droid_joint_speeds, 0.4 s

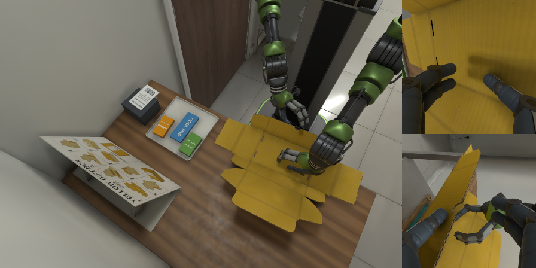R joints -35 -20 95 12 -44 -37, 364 71 89, 45 83 -32, 2 35 94, 61, tips 0 -39 145, 12 38 146, -12 38 146. L joints -5 9 71 -3 -79 -86, 500 100 35, -1 -61 -79, 3 79 -61, 37, tips 0 29 146, 12 -26 146, -12 -26 146. Torso joints 835. Base. Camera 930 103 979, -34 -32 -88, -55 83 -9

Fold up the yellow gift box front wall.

[0.12, 0.12, -0.04, 0.08, -0.12, -0.19, 0.56, 0.000, 0.000, 0.000, 0.000, 0.000, 0.000, 0.000, 0.000, 0.000, 0.00, 0.00, 0.00, 0.00, 0.00, 0.00, 0.54, 0.000, -0.006, 0.000, 0.000, 0.000, 0.000, 0.000, 0.000, 0.000, 0.000, 0.000, 0.000, 0.000]
